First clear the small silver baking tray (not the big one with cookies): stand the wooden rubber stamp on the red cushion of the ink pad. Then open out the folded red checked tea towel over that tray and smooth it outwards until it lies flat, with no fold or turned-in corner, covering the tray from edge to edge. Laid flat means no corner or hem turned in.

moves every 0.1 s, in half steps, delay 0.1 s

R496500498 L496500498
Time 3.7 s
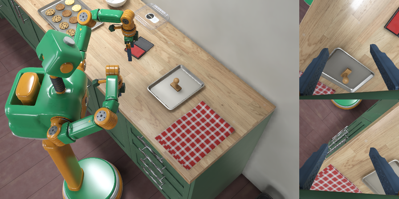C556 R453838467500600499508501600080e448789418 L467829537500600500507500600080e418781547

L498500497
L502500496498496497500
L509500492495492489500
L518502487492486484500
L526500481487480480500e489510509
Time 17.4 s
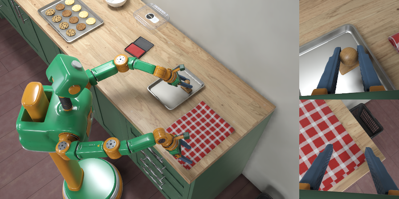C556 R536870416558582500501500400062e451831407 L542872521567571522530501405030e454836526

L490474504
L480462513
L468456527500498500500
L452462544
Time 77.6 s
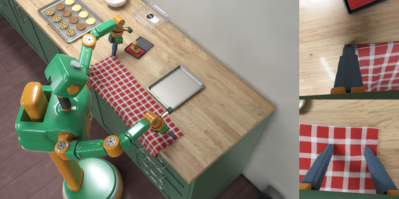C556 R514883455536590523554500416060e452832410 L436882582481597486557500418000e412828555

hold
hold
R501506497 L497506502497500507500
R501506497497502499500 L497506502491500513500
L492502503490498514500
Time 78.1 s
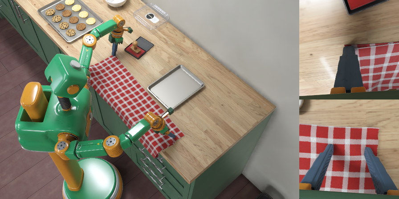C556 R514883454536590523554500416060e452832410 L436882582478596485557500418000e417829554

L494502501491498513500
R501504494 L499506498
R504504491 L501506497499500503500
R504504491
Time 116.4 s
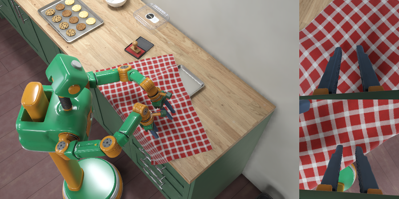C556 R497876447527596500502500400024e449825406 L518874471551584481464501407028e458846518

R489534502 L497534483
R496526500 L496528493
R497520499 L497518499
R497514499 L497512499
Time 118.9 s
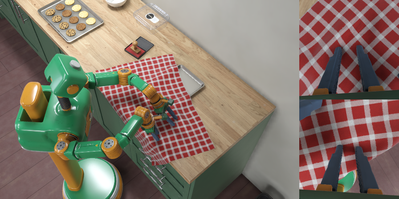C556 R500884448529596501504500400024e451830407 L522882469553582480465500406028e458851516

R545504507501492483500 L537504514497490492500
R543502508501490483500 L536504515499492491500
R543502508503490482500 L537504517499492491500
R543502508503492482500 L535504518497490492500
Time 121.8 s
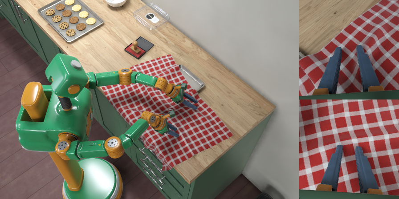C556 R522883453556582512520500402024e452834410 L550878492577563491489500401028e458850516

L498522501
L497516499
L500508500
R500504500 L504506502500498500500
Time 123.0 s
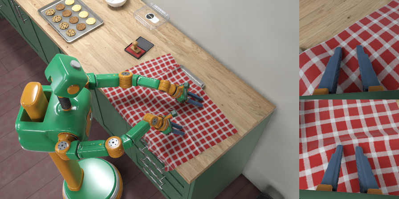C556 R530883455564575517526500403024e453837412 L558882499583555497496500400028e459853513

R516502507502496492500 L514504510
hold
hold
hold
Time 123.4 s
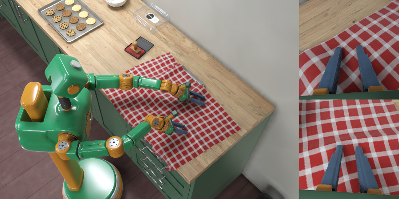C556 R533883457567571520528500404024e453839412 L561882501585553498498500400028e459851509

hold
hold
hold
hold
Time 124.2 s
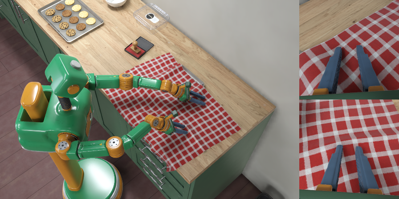C556 R533883457567571520528500404024e453839412 L561882501585553498498500400028e459851509

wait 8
L494490501501498502500
L490476504500494504500
L489462505500492504500
L483454511500490504504
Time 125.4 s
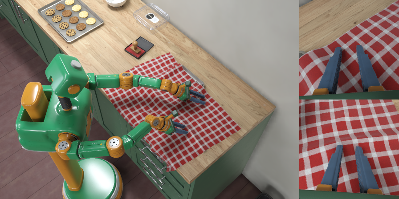C556 R533883457567571520528500404024e453839412 L560879501584554500500500400028e459850510

L474466530500484507500
L468482551499478510505
L463494566499474513500
L459498573499472513505
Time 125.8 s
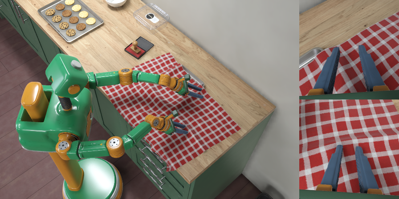C556 R533883457568571520528500404024e453839412 L556872508580559510512500401036e459847515

L456500577499472513500
L458502576499472513503
L461502567497474511500
L469502552496478509500
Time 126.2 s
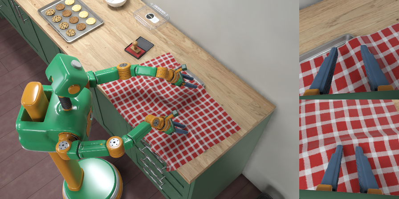C556 R533883457568571520528500404024e453839412 L547872525571566524532500405044e457846522

L480502529
hold
hold
hold
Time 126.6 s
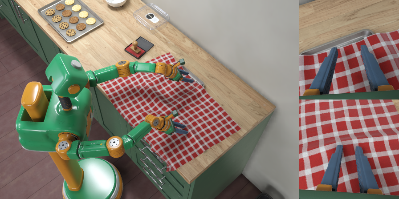C556 R533883457568571520528500404024e453839412 L543872532566569530541500409044e456845525

L497514499500498500500
L498528501
L498532501
L497530499
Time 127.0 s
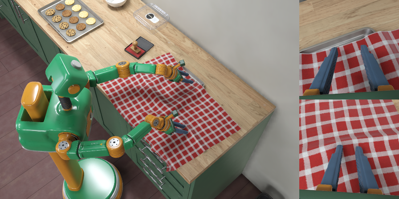C556 R533883457568571520528500404024e453839412 L543875532565569530542500409044e455847525

L496524498
L496516498
L497512499
L497508499
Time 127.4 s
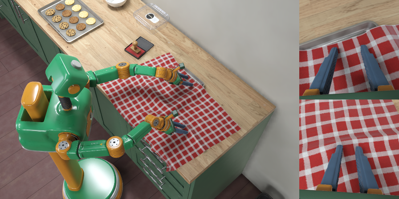C556 R533883457568571520528500404024e453839412 L543881532565569530542500409044e455849526

L497508499
hold
hold
L500506496499500503490
L500504493499500503490
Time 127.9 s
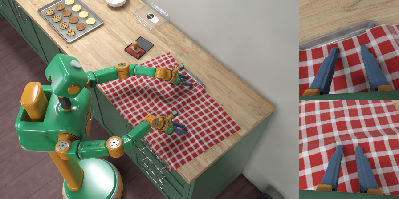C556 R533883457568571520528500404024e453839412 L543881532566569530542500409044e455850526

L501504490499500503490
L501504490500500500490
L501504490500500500490
L501504490499502503490
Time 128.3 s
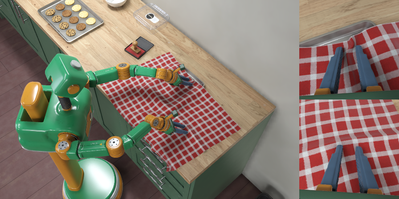C556 R533883457568571520528500404024e453839412 L543881531566569531542500409024e455849524

L501504490499502503490
L501504490500500500493
L501504490500500500494
L501504490
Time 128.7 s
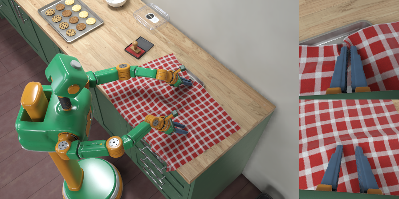C556 R533883457568571520528500404024e453839412 L544881529566569530542500409005e456849523

L500502493498500501495
hold
L499500498
L497498499
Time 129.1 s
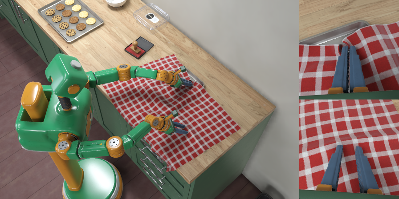C556 R533883457568571520528500404024e453839412 L544881528565569530542500409002e456849522

L496492498
L498484497
L499472498502500496500
L497462499505500492500
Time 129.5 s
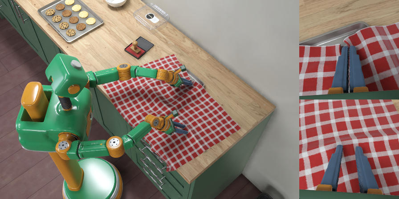C556 R533883457567571520528500404024e453839412 L544879528565570530542500409002e457848522

L497462499505500492500
L497466499505500492500
L497478499
hold
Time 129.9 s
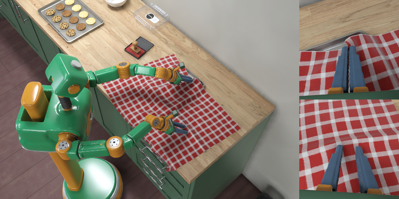C556 R533883457567571520528500404024e453839412 L544871528569565532542500409002e456846524

hold
hold
hold
hold
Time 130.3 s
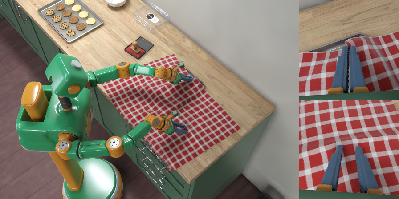C556 R533883457567571520528500404024e453839412 L544870528569564532542500409002e456846524

L496500498
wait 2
L498500497
L499500498
R499502498 L502500503501500497500
R502502499502500499500 L509500506501500494500
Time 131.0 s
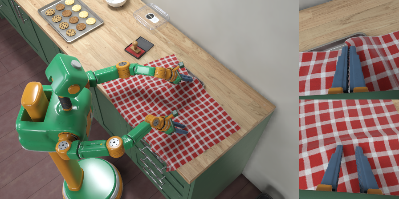C556 R533883457567571520528500404024e453839412 L544871528569565532542500409002e456846524

R508502502501498494500 L515500512504502491500
R515502505502496492500 L520498516505504490500
R522502510504494488500 L524498520506504487500
R529502512505494485500 L527502521506502487500
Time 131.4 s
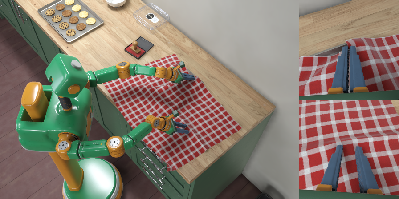C556 R535883458570569521530500404024e453840413 L548871531573560533541500409002e456847524

R532502513507494484500 L527504521506502487500
R530502514505492482500 L526502519506504487500
R528500515505492485500 L523504518505504490500
R524500511506494487500 L518508514504504491500
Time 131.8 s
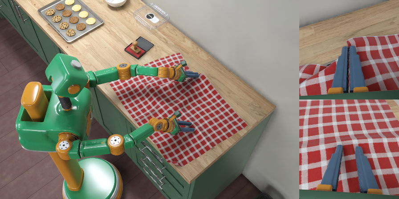C556 R542883461576559528535500406024e453844418 L554871536579551533539500408002e456848523

R513500506504498488500e491518546 L508512509
R504502500e489508547 L497518499498500501500
R495506496501500497500e492504529 L491518494499500506500
Re496504509 L490514492499500506518
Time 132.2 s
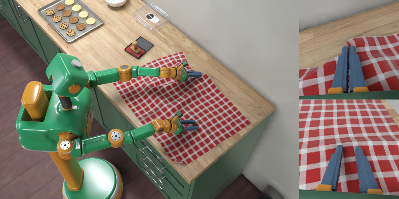C556 R547883464579552532538500407024e451847428 L557874539581548533537500407002e457849521

L491508496
L492502503500500500524
L493498504
L492494503
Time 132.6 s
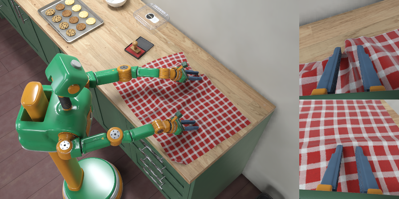C556 R547883464579551532538500407024e450847429 L556876539581550532537500407036e457850521

L488482500499498506500
L485470498496496509500
L479462504496496509500
L470460516496494512496
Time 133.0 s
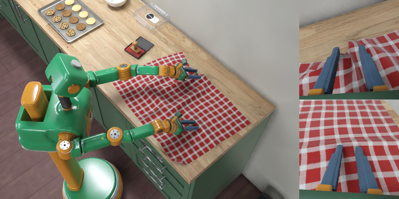C556 R547883464579551532538500407024e450848429 L554872539578553533538500408036e456847522

L456474539495490510500
L444488561495490508494
L440498573497490507500
L441500575498488508500e466498555
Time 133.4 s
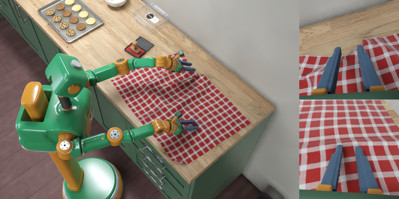C556 R547883464579551533538500407024e450848429 L545866547572560535544499410030e453845530

Re500504500 L446502565498488508500e469492541
L455500552497490507500
L474500530
L491500508501498502497
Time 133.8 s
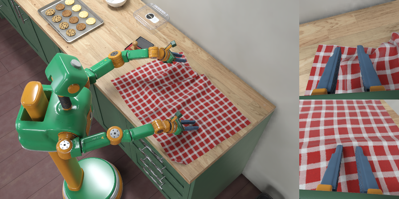C556 R547883464580551532538500407024e450847430 L534866562566564539551500414030e445844540

hold
L500500496500500500500
hold
hold
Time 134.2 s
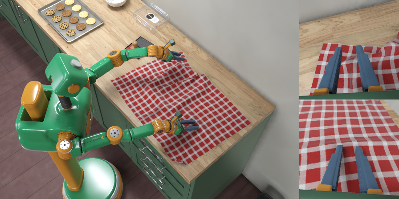C556 R547883464580551532538500407024e450847430 L533867563566564539551500414027e445844541

L499498498
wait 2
Re505504485 L496510517502502499497
Re505504485 L493520538502504499495
Re504504488 L492528552499506498500
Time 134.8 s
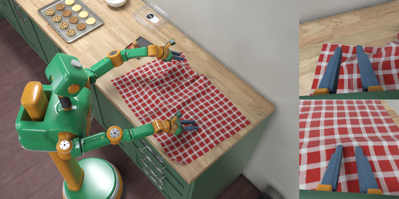C556 R547883464580551532538500407024e450847430 L533867565566564539551500414024e444844541

Re504504488 L492532555501508497500
Re504504488 L494536546502508499500
Re504504488 L496536535
Re503504489 L495534518500502500500
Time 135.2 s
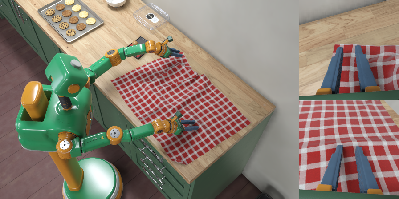C556 R547883464580551532538500407024e450847430 L531875577569563535546500411022e441847544

Re503504489 L495532503502502499497
Re503504489 L496524498502500499500
Re503504489 L498514497
Re503504489 L494506499498498501500
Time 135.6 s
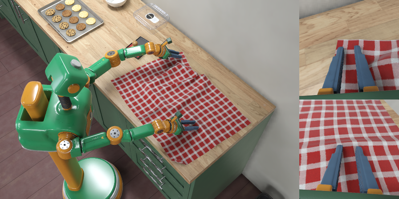C556 R547883464580551532538500407024e450847430 L531881580570563535545500411019e440849545

Re503504489 L490504504499496503500
Re503504489 L480504513499492503500
Re504504488 L469506519498488504500
Re504504488 L465506524498484504500
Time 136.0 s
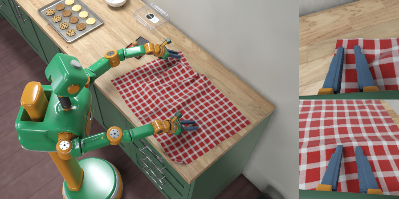C556 R547883463580551532538500407024e450847430 L529882581568563537548500412019e439849546

Re504504488 L465504524497484507500
Re504504488 L465504524497484507500
Re504504488 L465504527498484504500
Re504504488 L467504523498484504500
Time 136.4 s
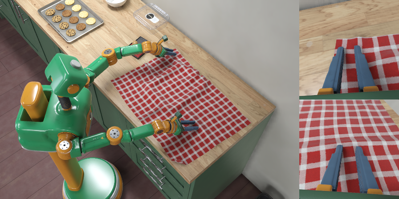C556 R547883463580551532538500407024e450847430 L521882587562565544558500419019e435849549

Re504504488 L471504521496486505500
Re504504488 L474504519498488504500
Re504504488 L478502514498490504500
Re504504488 L485494507
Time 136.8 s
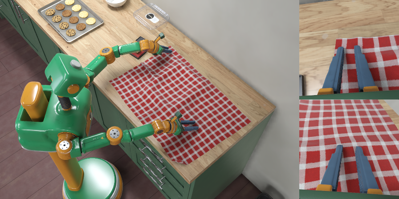C556 R547883463580551532538500407024e450847430 L516882591557567548565500424019e433848550

Re504504488 L493484500
Re504504488 L488470489498502504500
Re504504488 L481458477497504507500
Re504504488 L475454468494506509500
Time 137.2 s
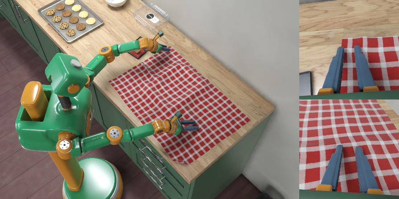C556 R547883463580551532538500407024e450847430 L513878591554569548566500425019e432847550

Re503504489 L472454463492506510500
Re503504489 L472456466494506509500
Re503504489 L475462471494506509500
Re503504489 L487480482
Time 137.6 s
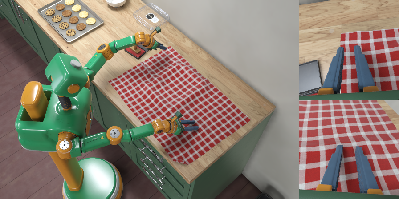C556 R547883463580551532538500407024e450847430 L508868584552575542562500422019e430843552

Re503504489 L495494492
Re503504489
Re503504489
Re503504489
Re503504489
Re503504489 L501500497
Re503504489
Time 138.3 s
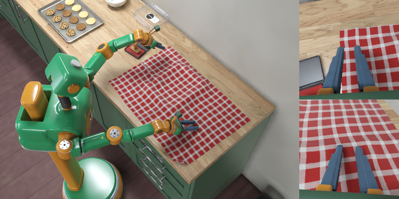C556 R547883463580551532538500407024e450847430 L506866582551577539561500421019e431842551

Re503504489 L501498497
Re503504489
Re503504489
Re503504489 L499500498
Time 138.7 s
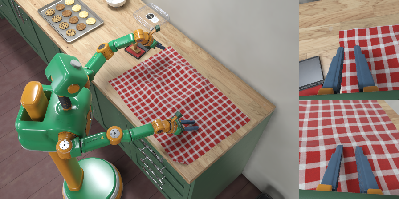C556 R547883463580551532538500407024e450847430 L506866582551577539561500421019e431842551

Re503504489
Re503504489
R495496496e509504469 L489498490498500501500
R492486495 L472494478496502505500
R482470483499500503500 L451488463495504508500
R470458467499500503500 L433484450492504510500
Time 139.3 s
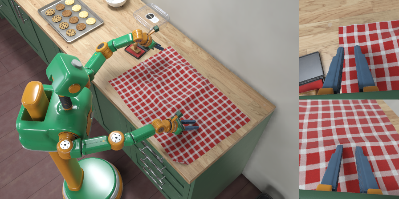C556 R547881463579552532538500407024e452847424 L503865579549579537560500420019e429842552

R457456447499502506500 L422484443491504513500
R451458429496506509500 L422486443491504515500
R450462420496506512500 L423490445491506515500
R451468418496506512500 L421496446490508514500
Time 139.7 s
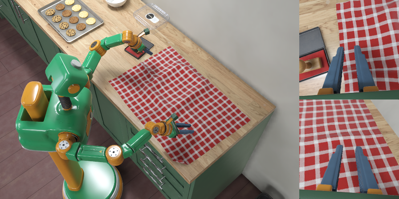C556 R538872450577557528534499406024e452841403 L487862567544584531558500418019e421841555

R449476414497508514500 L418504448490510514500
R446486411496508517500 L414510450491512515500
R445496409495508518497 L415514452491512515500
R446502411495510518500 L418514452491512515500
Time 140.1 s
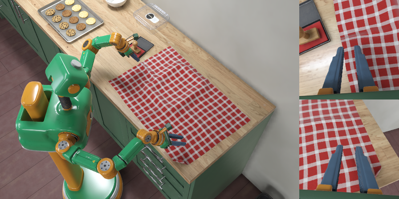C556 R527867431573565522529500404024e446836386 L470863555538590523551500414019e411840557

R451504415496508517500 L422512455492510514500
R458504429497506514500 L435510460493510511500
R470504453497506511500 L455508474495508510500
R487502480 L478504488
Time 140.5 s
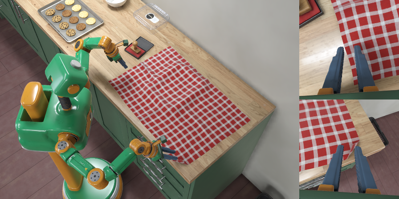C556 R517868414567573516523500403021e438835375 L455865546533593516544500410019e401840557

hold
hold
hold
hold
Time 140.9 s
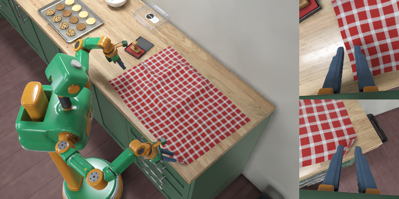C556 R517868413565574515522500402021e437835374 L454865546531594515543500410019e401840557

hold
R499500498 L496498500
hold
hold
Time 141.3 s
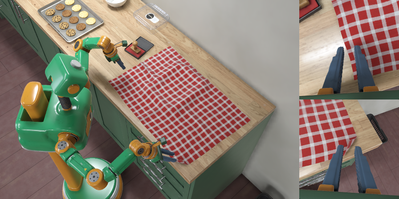C556 R517868412565574515522500402021e437835375 L453865546531594515543500410019e401840557

hold
R508502505499514503497
R520506513498528508495
R530508521500536512500
R534508524501542513497
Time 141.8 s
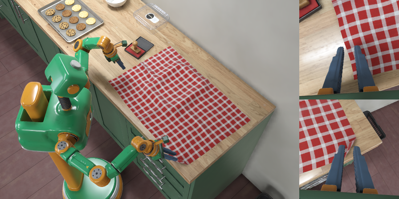C556 R520869414564576507511500401016e441834380 L453865546531594515543500410019e400840557

R534506524501544513500
R533508522503542512500 L495500496e494496499
R525516517504532510500 L487508487498500504500e492492498
R514528510501522506500 L479518478495500510500e492490498
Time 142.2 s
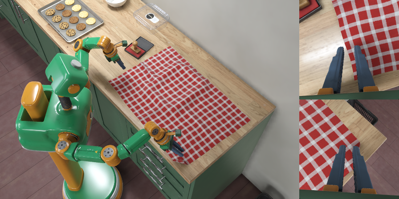C556 R528871420553584488477501403013e451831407 L453866545530594515543500410019e399839557

R507540503501512502500 L474526469492500514500e493488497
R502546499 L469530465490500518500e492488498
R498540497 L468532464490500518500e493488497
R496528498 L470532467492500517500e491484496
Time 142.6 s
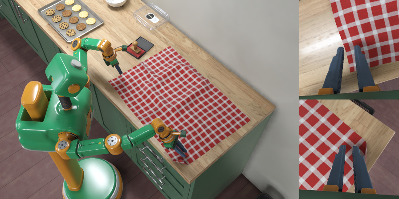C556 R530879421551585484469501405013e452835412 L448871540521597510543500410019e398837557

R497518499 L479534478495500510500e491490496
R496514500500500500505 L489536490496500505500
R495508496 L495532496
R495506492500500500510 L498524497
